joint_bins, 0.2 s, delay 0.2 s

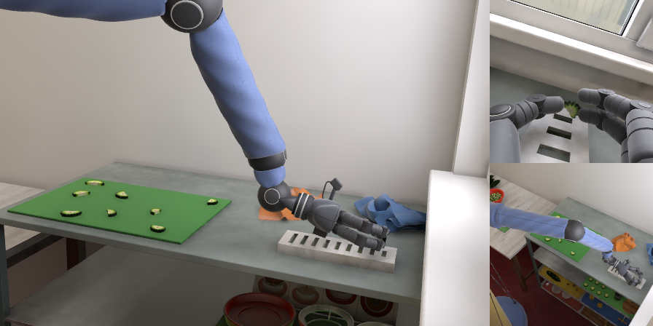R joints 87 121 -145 73 -48 -60 -89, -326 -1167 64, -71 -66 -24, -70 68 21, 19, tips 0 -22 158, 15 18 159, -15 21 160. Torso joints 864. Base. Camera -1106 -301 515, 82 -51 -26, -52 -85 5

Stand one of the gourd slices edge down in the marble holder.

129 128 128 127 129 128 126 25 128 128 128 128 128 128 128 128 128 128 128 128 128
